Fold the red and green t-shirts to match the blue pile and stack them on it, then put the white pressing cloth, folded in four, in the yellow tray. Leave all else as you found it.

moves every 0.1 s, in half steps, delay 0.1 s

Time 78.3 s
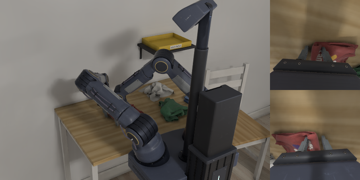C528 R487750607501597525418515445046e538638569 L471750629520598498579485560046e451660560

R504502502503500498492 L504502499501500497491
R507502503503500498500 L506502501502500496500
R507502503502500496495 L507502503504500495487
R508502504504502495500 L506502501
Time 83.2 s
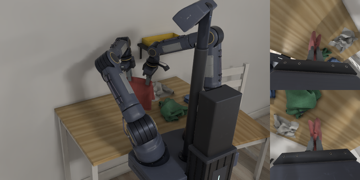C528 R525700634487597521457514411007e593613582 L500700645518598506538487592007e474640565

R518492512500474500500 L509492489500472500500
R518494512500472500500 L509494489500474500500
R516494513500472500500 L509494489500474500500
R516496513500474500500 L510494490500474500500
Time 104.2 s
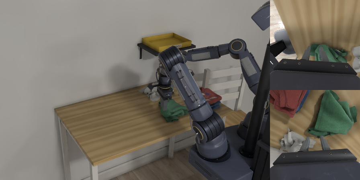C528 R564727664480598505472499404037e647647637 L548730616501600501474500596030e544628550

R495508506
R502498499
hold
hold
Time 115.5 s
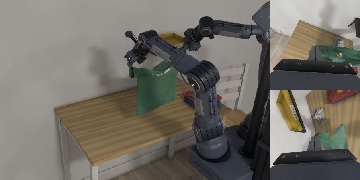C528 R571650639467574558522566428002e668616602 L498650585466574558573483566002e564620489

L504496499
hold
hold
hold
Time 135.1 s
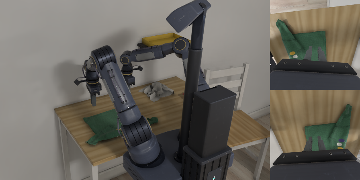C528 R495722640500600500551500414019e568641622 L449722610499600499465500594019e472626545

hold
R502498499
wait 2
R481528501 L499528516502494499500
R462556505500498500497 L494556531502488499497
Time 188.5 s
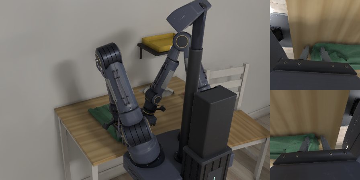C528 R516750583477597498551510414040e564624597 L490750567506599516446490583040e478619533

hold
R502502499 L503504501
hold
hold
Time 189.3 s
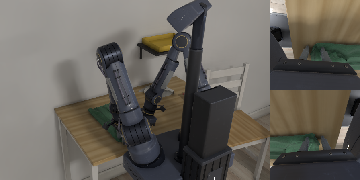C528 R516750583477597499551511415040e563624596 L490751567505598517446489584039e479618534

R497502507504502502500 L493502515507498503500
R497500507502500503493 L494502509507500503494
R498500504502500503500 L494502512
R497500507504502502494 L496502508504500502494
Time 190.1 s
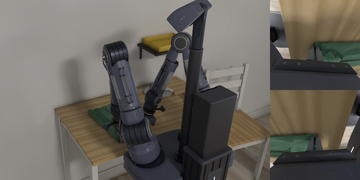C528 R514750586473596504549517415005e561622590 L488751570503597523446482582006e484618537

L496504508
R499502503
hold
R500502500501500502500 L498504501
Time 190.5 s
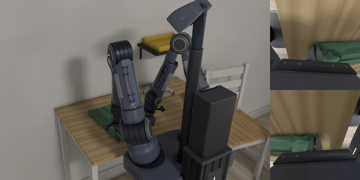C528 R514750587472596506549520415005e559621585 L488751571501597526446479581006e489617540

hold
hold
hold
R498484504496500501500 L496486505497500499500
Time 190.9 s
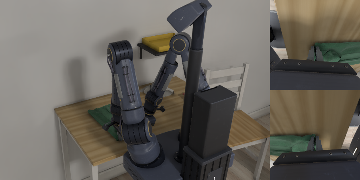C528 R514750587472596507548520415005e558621583 L488751571501597526446479581006e489617540

R494464509492500503500 L491464511494500499500
R490454517492500503500 L485454517494500499500
R488454518494498499500 L484450519494502499495
R488456521495498496495 L485452520495502496500
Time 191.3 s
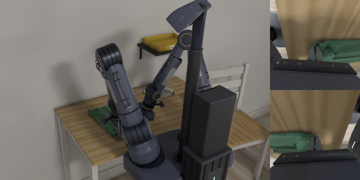C528 R512743590471596503548517414004e569621596 L485743573502597522446482582005e478617526

R483454524493498497500 L484454523495500496500
R481456525 L484458526495500496500
R481458528496500498500 L483460529496502498500
R480462531495500496500 L480462531496502498500
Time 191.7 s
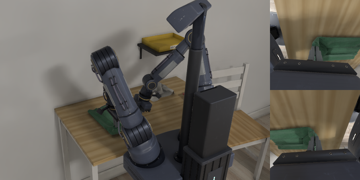C528 R508733595472596499550513414003e580623604 L481734579505598519446487583003e475617517

R478468532495498496500 L480466531495500496500
R477470533493498497500 L478470535495500496500
R476474536494498499500 L476474536493502497500
R475474541496498498500 L472474541493502497500
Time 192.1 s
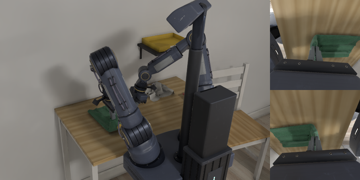C528 R503726602475597494551508414003e582625609 L477727586507599515446491584003e474617517

R472474544495498496500 L472474544495500496500
R470478545495498496500 L470478545495500496500
R470482545495498496500 L472482544495500496500
R470486545495500496500 L471486547493500497500
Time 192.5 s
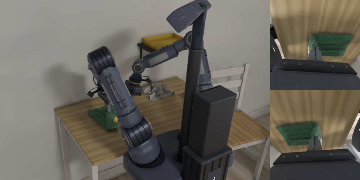C528 R497722612478597490552503415003e580629613 L470722596510599510447497585003e471619524

R472490541495500496500 L472490544494502499500
R474498540496498498500 L474498540496502498500
R476504539496498498500 L475504537496500498500
R476508539496500498500 L475510537496500498500
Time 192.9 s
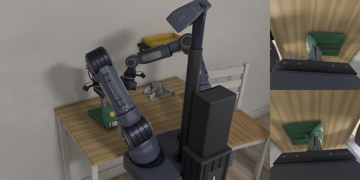C528 R491720620480597486553499415003e575634618 L465720604512599507448501585003e467623532

R475512537497500499500 L477512538496500498500
R475516537497498499500 L477516538
R477520538496498498500 L476520536497500499500
R478522535496500498500 L478522535496502498500
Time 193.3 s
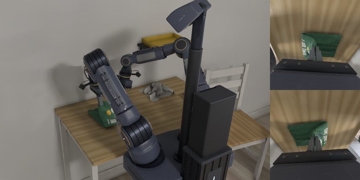C528 R485723630482597483554495416003e569641622 L459724613514599503447504585003e464629542

R480524534496500498500 L478524535496502498500
R480524534496498498500 L480524534496500498500
R480524531 L480524531496500498500
R482524530499500498500 L482524530
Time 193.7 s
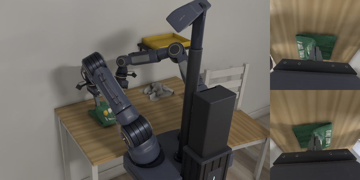C528 R481728636484597480554492416003e562650626 L454729620516599500448508585003e461636551

R482526530498500497500 L482524530499500498500
R482528527 L481526528499500498500
R482530527497498499500 L482530527496500498500
R484530526497498499500 L484532526
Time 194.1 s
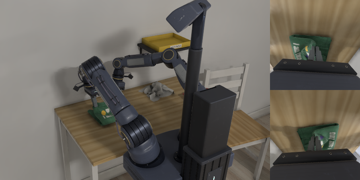C528 R476735644486597478555489417003e556658628 L449735627517598498449510585003e459644558

R484534526496500498500 L484534526497500499500
R485536525 L485536525497502499500
R486536522499500498500 L489534522496502498500
R492522513 L494522512499500498500
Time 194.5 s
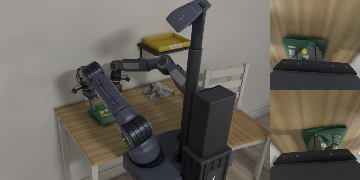C528 R472743649487596476555486417003e549668629 L445743633518598496449513585003e457653566

hold
hold
L502496499
hold
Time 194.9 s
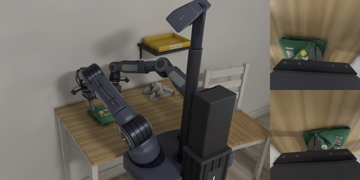C528 R471744651487596476555486417003e546672628 L445745634519598496449513585003e457657568

hold
hold
R502498499501500502510 L502500499501500502510
R502498499502500503509 L502500499504500502509
R504500499505500504500 L503498498505500504500
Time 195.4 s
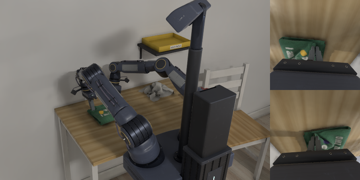C528 R471744651487596476555487417003e547672628 L445745634518598496449513585003e457657568

R503502498505500504515 L502498499505498504511
R502502499505502504500 L503500501505498504500
R501500502505502504500 L501500502505498504500
R497502507509502506500 L497502507509500506500
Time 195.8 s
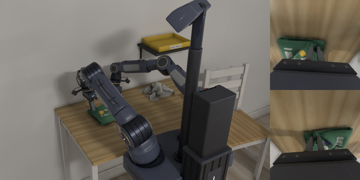C528 R471745651484597480554492417018e549669629 L445745634516599500448508585012e457654566

R493502515513504508500 L493502515513498508500
R489500522513504508500 L488500521513498508500
R485498527510502508500 L485498527512498506500
R482500530509502506500 L483498531509498506500
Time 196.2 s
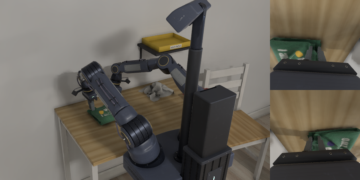C528 R470745654479597487553500415018e550667629 L443746637511599507447500585018e457653565

R483498529508502504500 L483498529508498504500
R485496525508502504500 L487498524508500504500
R490494517508502504503 L490494517508500504504
R494484509506502505500 L495484511508500504500
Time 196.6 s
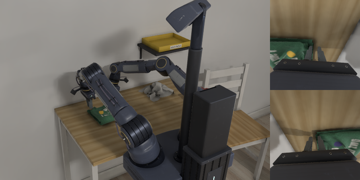C528 R465745661475597494551508415018e548670628 L439746644507599514446492584018e457655567

R499472503505502504507 L499472503505498504507
R502460499504502502500 L502460499505498504500
R503452493504500502505 L504450495504500502506
R512446482 L512446482
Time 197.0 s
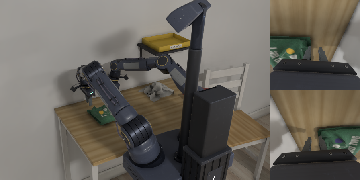C528 R465739661473596498550512414030e549667628 L438739645505598518446487583030e458652565

R525444466501502502505e535448498 L522444465500500500504
R538440442e551432494 L536442443
R546444427500500500505 L546444427500502500505
R552454418 L551454419
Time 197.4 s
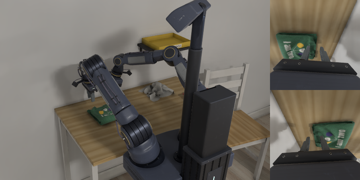C528 R469729654472596499549514414035e557654626 L443729638504598519446487583035e460641557

R554468416499500498503 L552468418500500500503
R550488421499502498500 L549488423
R545504428498502501503 L546504429497502499503
R545520428498502501500 L544520430497504499500
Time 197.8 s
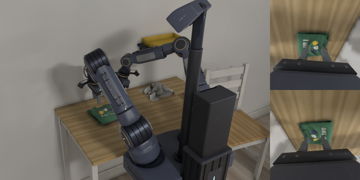C528 R481722635472596499549514414046e568639621 L454722619504598519446486583046e464628541

R542528434499502498500 L540526435500504500500
R528518459 L525518459
R511506485
hold
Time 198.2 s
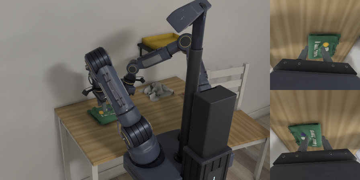C528 R488726624472596499548513413046e573634616 L461727609504598519448486584046e467624534

hold
R499530491502502499500 L507530495
R497560482504502499500 L509560492
R496566483506502498500 L506566491503500501500
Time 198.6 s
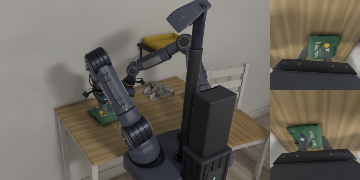C528 R488731623473596500547513413046e572634617 L462731608505598519448486585046e466625535

R499552488505502497500 L505554494
R502540492 L504542495
R503532498 L502530499
R502528499 L502526499
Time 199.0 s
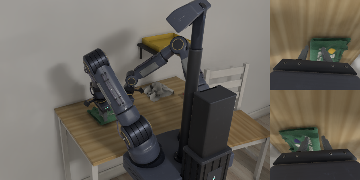C528 R487742621475597503547515413046e564637616 L462742607505598520448485584046e464628541

R500522500 L502522499
R502518499 L502518499
R502516499 L502516499
R502510499 L502512499
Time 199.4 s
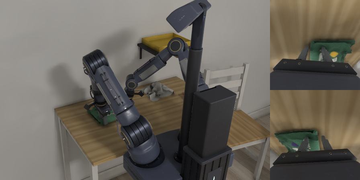C528 R487747621475597503547515413046e562639617 L462747607505598520448485584046e463630544

R502504499 L502506499
R503502501
hold
hold
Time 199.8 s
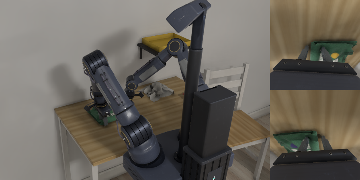C528 R487748621474597503547515413046e561640617 L462749607505598520448485584046e463631545

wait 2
R502500499 L502500499
R501502497 L502502499
R499504498 L502504499
R500504500 L501504502
L501504502
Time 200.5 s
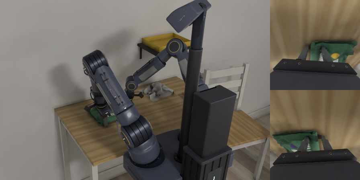C528 R487749621475597503547515413046e561640617 L462749607504598520448485584046e463631545

hold
R502502499 L502502499
hold
L502502499
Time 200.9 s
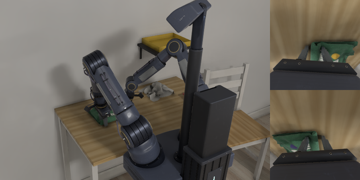C528 R487750622474597503547515413046e560641618 L462750608504598520448485584046e462632546

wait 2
R499502498500500500496 L502502499500500500496
R500502500501500502500 L501502502
R500500500502502503491 L501500502503500501492
R499500503504502502500 L499500503504500502500
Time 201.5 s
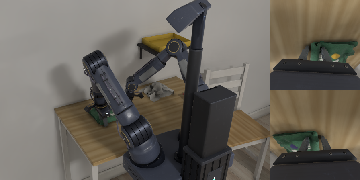C528 R487750622474596504546516413037e560641617 L462750608504598521448484584038e462632546

R500502500503500501496 L500502500504500502495
R498502501504500502500 L499502503504500502500
R499502503504502502495 L499502503504500502495
R499500503504502502500 L499500503504500502500
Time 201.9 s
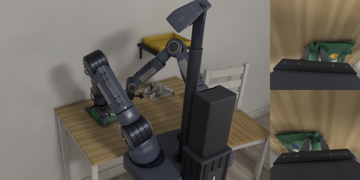C528 R486750623472596507545520413029e559640616 L462750609502597524449481583028e463632546

R499502503504500502496 L499502503504500502496
R499502503504500502500 L498502504504500502500
R499502503504502502495 L499500503502500503495
R498500504504502502500 L499500506504500502500
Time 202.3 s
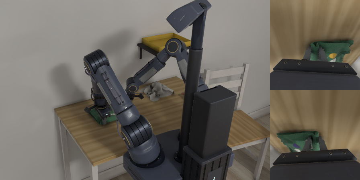C528 R486750623471595510544523413021e558639614 L461750610501596527449477583020e464631546

R498502504504500502490 L499502506504498502490
R499502506504500502490 L498502504504498502490
R499502506504502502494 L498502504504500502494
R499502506503502501494 L498502504504500502494
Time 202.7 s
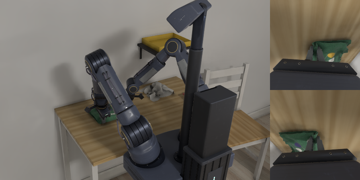C528 R485749624469594513544526414012e557638612 L461750611499596529449474582012e465631547

R500502500 L500502500501500502500
hold
hold
hold
R498488504 L497490502
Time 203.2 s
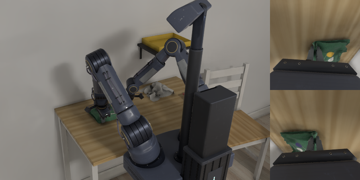C528 R485749625469594514543527414008e557637612 L461749611498595531449472581008e465630547

R496474508498500501500 L495474506
R494466512 L494466512
R493462515 L493462515
R490460517 L491458518499500498500
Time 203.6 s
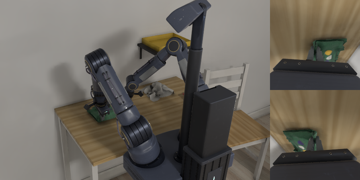C528 R484745627469594513543527414007e560636613 L459745613498595530449473582007e465629544

R488458521499498498500 L489456520
R487456524 L487456524497500499500
R485454527 L485454527
R483452531497500499500 L483450531
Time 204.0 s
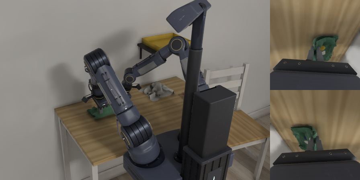C528 R481736631469594513544526414007e563636615 L457736617499596529449474582007e465628541

R483452531 L483450531499500498500
R483450529 L484450530
R485448527499500498500 L485450527497500499500
R485446527497498499500 L485446527497500499500
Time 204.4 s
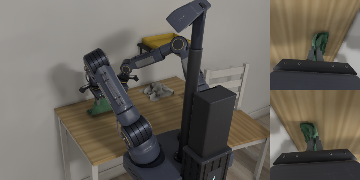C528 R478727637470595511544524413007e564637616 L453727623500596528449476582007e464628541

R486446529497498499500 L488444528
R489442530 L491442528499500498500
R492442527499500498500 L494442526496500498500
R496442522497498499500 L496444522
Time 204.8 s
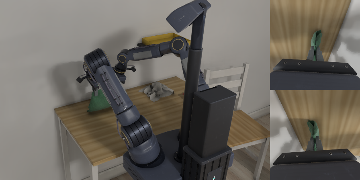C528 R474714644471595509545522413007e564638617 L450714630500596526448478583007e465629543

R503448515497498499500 L504450517497500499500
R515454511 L516454509
R526456506 L526456506
R542458505 L539458504
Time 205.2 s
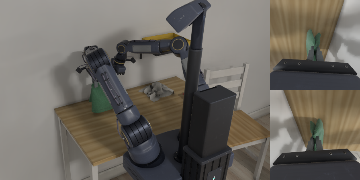C528 R474703648471596507546520414007e565638617 L450704634501597524448480583007e466629545

R554462504 L555460506
R564464504 L564464504
R567468502 L567468502
R570472503 L569472501
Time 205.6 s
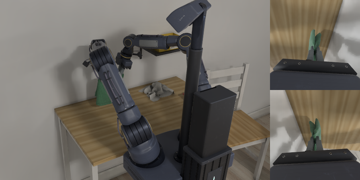C528 R485695649471595507546521414007e574632615 L461695635501597524448480583007e471626544

R567480502 L567478502
R562484501499500498500 L562484501
R559486501 L559486501
R558488499 L558488499
